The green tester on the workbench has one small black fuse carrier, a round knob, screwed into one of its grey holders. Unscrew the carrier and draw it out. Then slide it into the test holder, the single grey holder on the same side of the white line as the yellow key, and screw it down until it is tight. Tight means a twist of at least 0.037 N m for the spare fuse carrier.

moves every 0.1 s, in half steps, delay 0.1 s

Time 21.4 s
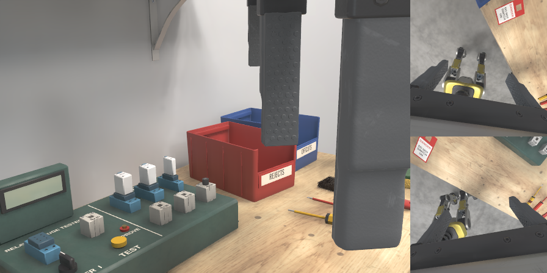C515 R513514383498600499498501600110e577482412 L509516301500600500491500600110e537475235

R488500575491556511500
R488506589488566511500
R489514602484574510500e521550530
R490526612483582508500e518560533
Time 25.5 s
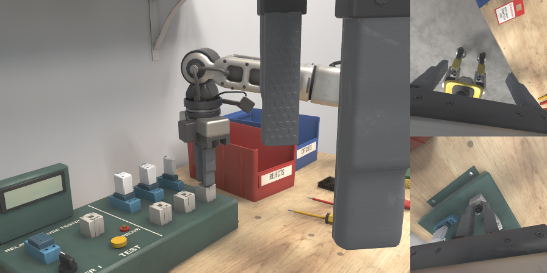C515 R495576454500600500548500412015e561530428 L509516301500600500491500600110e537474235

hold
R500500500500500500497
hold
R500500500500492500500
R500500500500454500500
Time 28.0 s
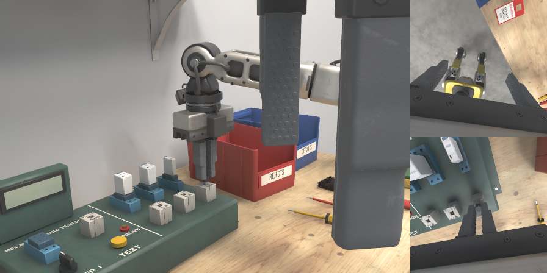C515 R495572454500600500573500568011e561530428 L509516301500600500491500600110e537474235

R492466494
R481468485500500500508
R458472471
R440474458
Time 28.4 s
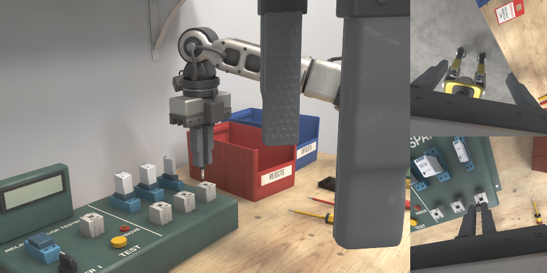C515 R493566452500600500573500568011e557530427 L509516301500600500491500600110e537474235

R426480449
R421488443
R418496440
R417500441
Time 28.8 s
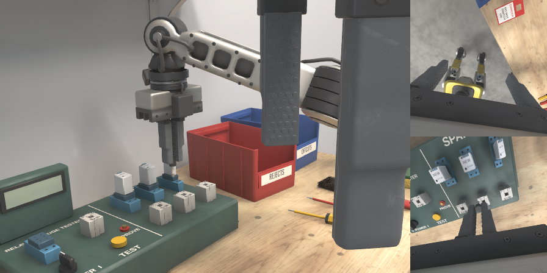C515 R478561442500600500573500568011e543530421 L509516301500600500491500600110e537474235

R417506441500502500500
R418512443
R426516449
R437518457
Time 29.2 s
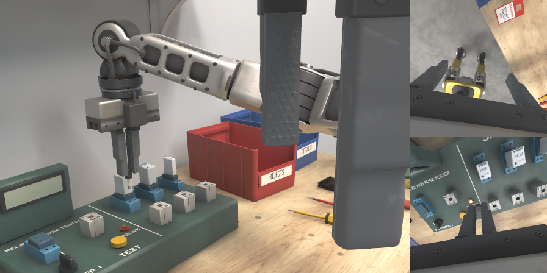C515 R460563430501600499574500567011e526528409 L509516301500600500491500600110e537474235

R453520468501500501500
R467520477
R479516487
R487510493
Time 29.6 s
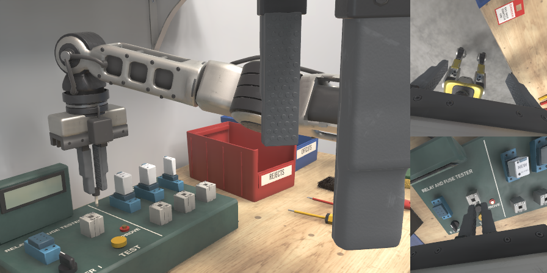C515 R450567422500600500574500567011e516525397 L509516301500600500491500600110e537474235

R494506497
hold
hold
hold
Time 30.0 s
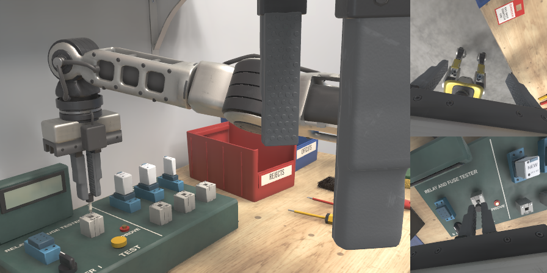C515 R448568421500600500574500567011e514524394 L509516301500600500491500600110e537474235

R500502497
R500506497
R500512497
R500516500
R500518500
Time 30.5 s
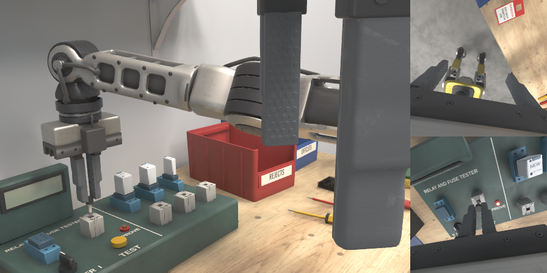C515 R448569421500600500574500567011e514525395 L509516301500600500491500600110e537474235

R500520500
R500522500
R500518500500508500500
R500512500500546500500
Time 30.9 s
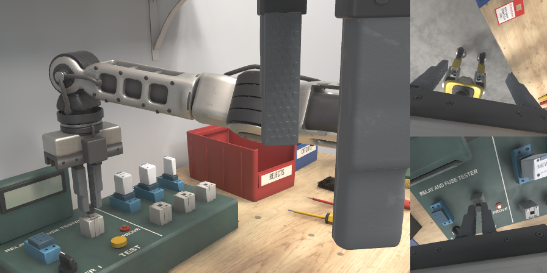C515 R448574421500600500574500567011e515528396 L509516301500600500491500600110e537474235

R500506500500588500500
R501506501500608500500
R501506501500614500500
R503506500499616499500
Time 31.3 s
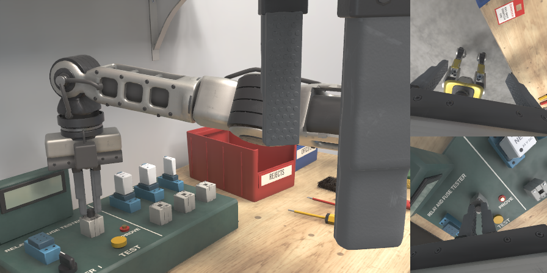C515 R448575421500600500598500522011e515529396 L509516301500600500491500600110e537474235

R503506500499616499500
R501506499500616500500
R501506499500614500500
R501506499499614499500
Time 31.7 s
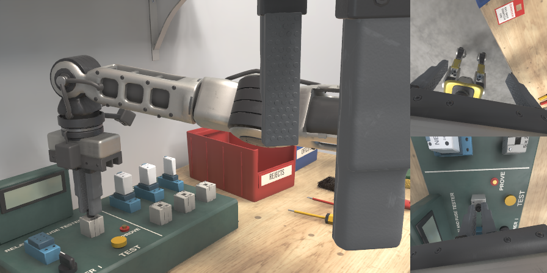C515 R448575421499600500582501442011e516530397 L509516301500600500491500600110e536474235

R501506499499608499500
R501504499499570499500
R503504500499528499500
hold
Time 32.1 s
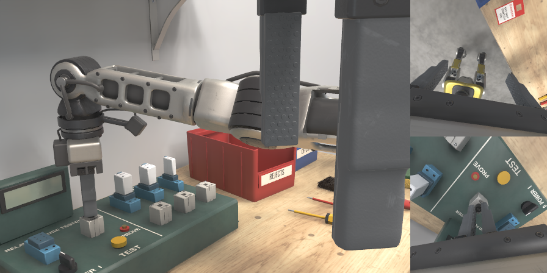C515 R448575421499600500526500403011e516530397 L509516301500600500491500600110e536474235

hold
R501502499501500499533
R501498499
R501488499
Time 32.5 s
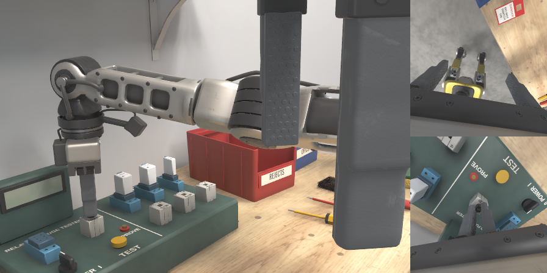C515 R448575421500600500523500403011e516530397 L509516301500600500491500600110e537474235

R503474500
R510460496
R519450491
R533452482
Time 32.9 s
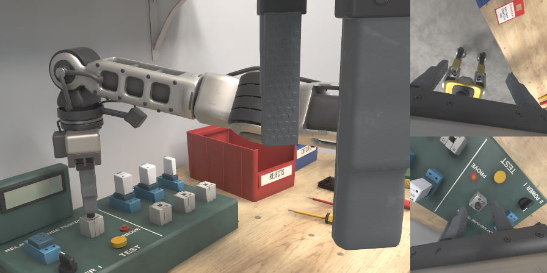C515 R449570420500600501523501403044e516528398 L509516301500600500491500600110e537474235

R547460477
R557468473
R563476470e557512554
R560486470e554500548
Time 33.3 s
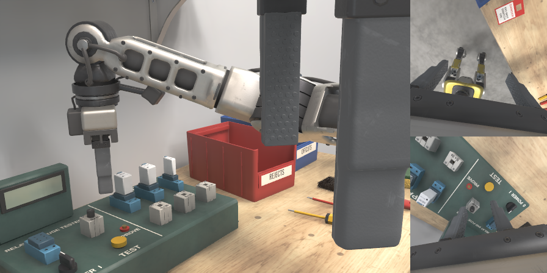C515 R458561416500600501523501403044e525531408 L509516301500600500491500600110e536474235

R549492476e542494535
R532496484e531490523
R514500492e514498509
Re501500501
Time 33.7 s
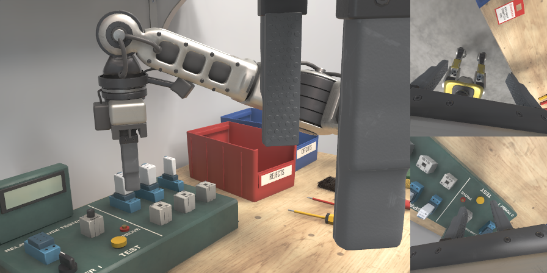C515 R468559411500600501523501403044e535530416 L509516301500600500491500600110e536474235

hold
hold
hold
hold
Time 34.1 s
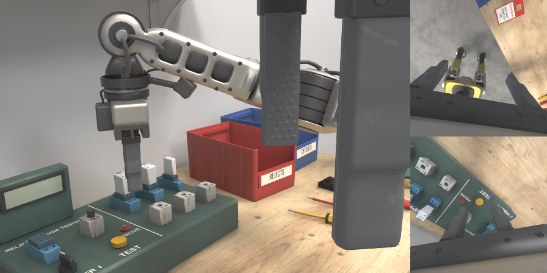C515 R468559410500600501523500403044e535530416 L509516301500600500491500600110e537474235

hold
hold
hold
hold
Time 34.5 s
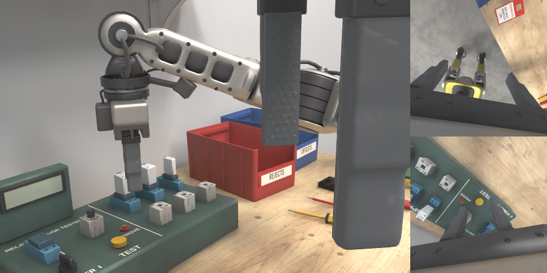C515 R468559410500600500523500403044e535530416 L509516301500600500491500600110e537474235

hold
hold
hold
hold
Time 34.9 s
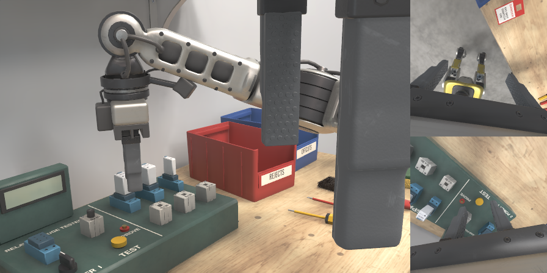C515 R468559410500600500523500403044e535530416 L509516301500600500491500600110e537474235

done
